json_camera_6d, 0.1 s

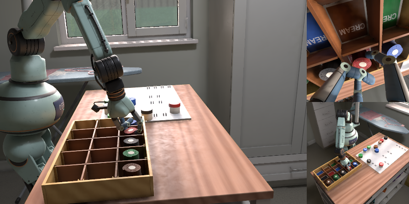R -89 112 1059, 21 86 47, 61 -49 62, 42, tips 0 28 103, 26 14 147, -26 14 147. Base. Camera 475, -4 -95 -30
{"arm": {"position": [-0.089, 0.112, 1.059], "rotation": [-0.766, -0.161, 0.622, 0.609, -0.492, 0.622], "gripper": 0.042, "thumb": [0.000, 0.028, 0.103], "index": [0.026, 0.014, 0.147], "middle": [-0.026, 0.014, 0.147]}, "base": [0.000, 0.000, 0.000]}

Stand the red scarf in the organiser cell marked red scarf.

{"arm": {"position": [-0.089, 0.112, 1.058], "rotation": [-0.766, -0.159, 0.623, 0.609, -0.492, 0.623], "gripper": 0.042, "thumb": [0.000, 0.028, 0.103], "index": [0.027, 0.016, 0.147], "middle": [-0.027, 0.016, 0.147]}, "base": [0.000, 0.000, 0.000]}
